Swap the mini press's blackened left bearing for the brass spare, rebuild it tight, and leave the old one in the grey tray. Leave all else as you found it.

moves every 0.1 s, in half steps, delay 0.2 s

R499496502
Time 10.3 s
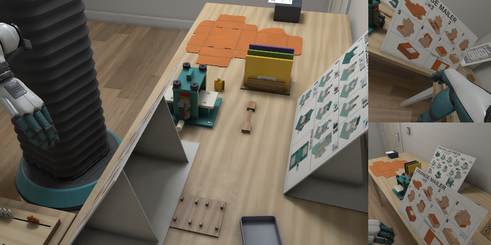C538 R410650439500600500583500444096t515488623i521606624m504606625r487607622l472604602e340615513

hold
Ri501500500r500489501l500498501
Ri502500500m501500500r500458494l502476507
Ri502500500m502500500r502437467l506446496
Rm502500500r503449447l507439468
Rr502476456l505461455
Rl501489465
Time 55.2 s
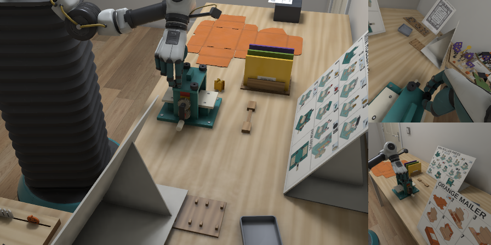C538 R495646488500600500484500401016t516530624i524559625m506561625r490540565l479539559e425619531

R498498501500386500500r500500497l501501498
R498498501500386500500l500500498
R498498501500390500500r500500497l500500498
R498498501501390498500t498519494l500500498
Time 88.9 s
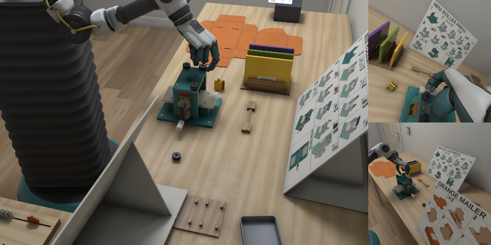C538 R514646509500600501571501429031t516524625i524569625m506569626r490540566l479539559e423623542

R499496504499612502500t500506500
R497496503499600502500t500506500i500495500m500494500
R498494501499584504500t500505500i500495500m500499500
R498494501499574502500t500500499i500495500
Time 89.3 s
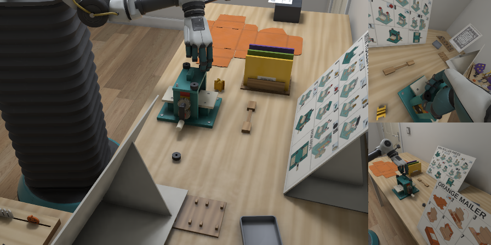C538 R514646510501600501505501400021t515529625i524565625m506565626r490540566l479539560e434613546

R496496501499554502500i500495500m500500499
R495500503499528502500t501507498i500498499m500495498
R494502505500494500500t501514497i499496498m499492497r500500498l500501498
R494500505500458500500t502521494i499493497m499490496r500500497l501500497
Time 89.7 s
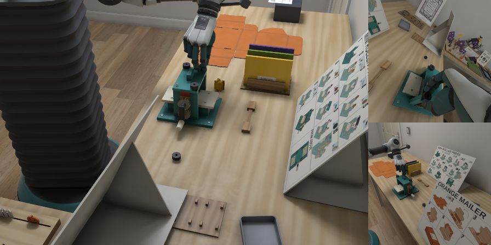C538 R514646509500600500453500412018t515529624i524560626m507564626r490540566l479539560e446596545

R494500505500436500500t502520494i498492497m499489496l501500497
R495500503500422500500t500519494r500500497l501500497
R495500503500406500500r500500497
R495500503500396500500t498519494l500500498
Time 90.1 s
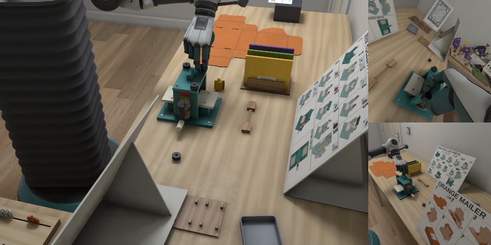C538 R514646510500600500474500404014t517533624i524560625m506563625r490540563l479539557e441604546

R494500500500388500500r500500497l500500498
R494500500500386500500
R496500499498388499500t497519493r500501497l500501498
R496500499498386499500
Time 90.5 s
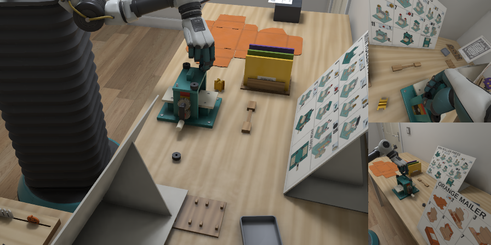C538 R514646510500600501554501416014t517532625i523560625m506562625r490540560l479539554e423622542

R496500499498384499500
R497500497501384498500t496519493r499501499l500501499
R499500498501384498500
R499500498501388498500
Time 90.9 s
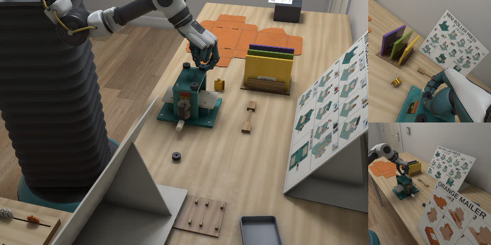C538 R514646510499600500599501484014t517532625i523560625m506562625r490541557l479540552e417624525

R499500498501390498500i499493498m500492497r500501499l500501499
R501500498501392498500
R502500499501400498500
R502500499501410498500t495517494i499493498r500501499
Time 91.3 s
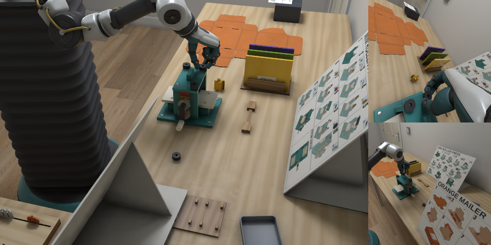C538 R513646510499600500579501562014t517532624i523560625m506562625r490542557l478542551e424614513

R502496501501434498500t497508498i500497499m500496499
R504494501501464498500t500499500i499500500m499500500r500499500
R504494501t500497500i500503500m500502500r500499501
R501494502t499496500i500504500m500504500
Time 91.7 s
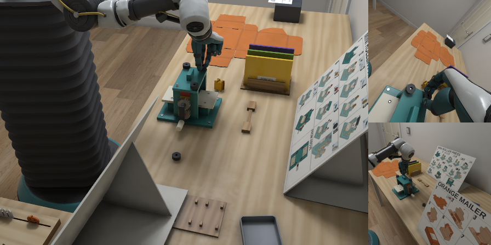C538 R513646509499600500534500594015t517532625i524560625m507563626r490543556l478542551e435603513

R499494502t498494500i500507500m500507500r500500503l501498502
Rt498494500i500507500m500505500r500499503l500499502
Rt498496500i500504500r500499507l501498506
Rt499499500l500500504
